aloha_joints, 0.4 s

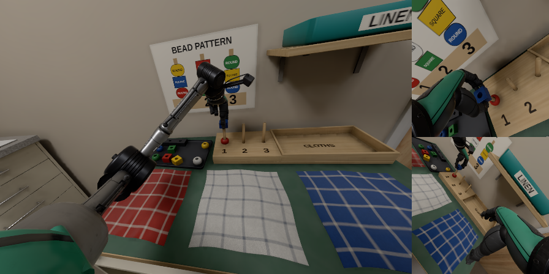R joints 99 55 -42 107 -90 92 -173, 515 -189 265, 9 0 -100, 74 67 7, 96, tips 15 -12 123, 21 106 124, 4 106 125, -13 107 122, -28 104 102. L joints 83 38 -37 88 37 -101 43, 661 276 139, -1 0 -100, -94 -35 1, 30, tips 16 -23 124, 24 -68 125, 6 -68 125, -10 -43 56, -22 -42 51. Torso joints 141. Base. Head 32 17. Camera 201 49 380, 71 50 -50, 50 -85 -14
[1.444, 0.657, -0.652, 1.541, 0.637, -1.763, 0.744, 0.31, 0.016, -0.023, 0.124, 0.024, -0.068, 0.125, 0.006, -0.068, 0.125, -0.010, -0.043, 0.056, -0.022, -0.042, 0.051, 1.732, 0.964, -0.725, 1.874, -1.562, 1.611, -3.014, 1.00, 0.015, -0.012, 0.123, 0.021, 0.106, 0.124, 0.004, 0.106, 0.125, -0.013, 0.107, 0.122, -0.028, 0.104, 0.102, 0.141, 0.000, 0.000, 0.000, 0.551, 0.299]

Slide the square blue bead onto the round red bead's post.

[1.397, 0.669, -0.652, 1.561, 0.628, -1.732, 0.759, 0.16, 0.016, -0.032, 0.123, 0.023, -0.064, 0.124, 0.006, -0.063, 0.123, -0.011, -0.042, 0.056, -0.021, -0.041, 0.051, 1.732, 0.964, -0.725, 1.874, -1.562, 1.611, -3.014, 1.00, 0.015, -0.012, 0.123, 0.021, 0.106, 0.124, 0.004, 0.106, 0.125, -0.013, 0.107, 0.122, -0.028, 0.104, 0.102, 0.141, 0.000, 0.000, 0.000, 0.551, 0.299]
